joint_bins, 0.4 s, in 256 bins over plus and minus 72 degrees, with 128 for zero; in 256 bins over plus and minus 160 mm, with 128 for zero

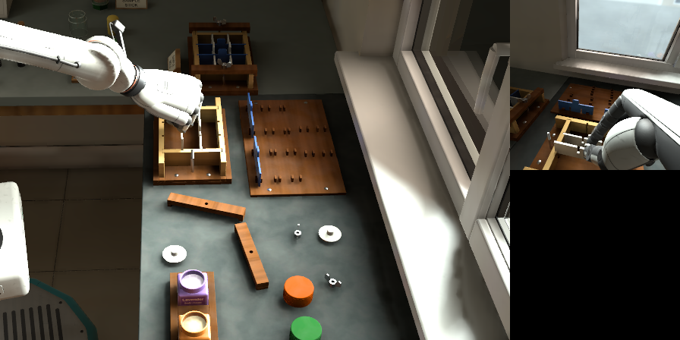R joints -7 -16 133 10 20 18, 559 131 97, 18 45 -88, 95 -32 3, 0, tips 22 57 176, 24 77 178, 9 64 89, -15 61 80, -31 60 72. Torso joints 278. Base. Camera 273 -1226 1131, 25 72 -65, 96 -28 5

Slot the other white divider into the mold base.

128 130 131 136 122 123 0 128 128 128 128 128 128 128 128 128 128 128 128 128 128 128 128 128 128 128
